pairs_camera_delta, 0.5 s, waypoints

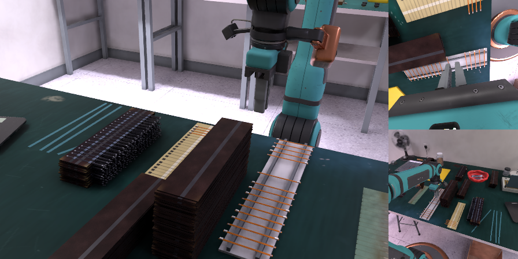R 134 -50 781, -2 88 47, 43 -42 80, 10. Camera 470, 1 -88 -47

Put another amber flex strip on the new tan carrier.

position x=+26 y=+114 z=-27 rotation rx=-0.4 ry=+0.1 rz=-0.4
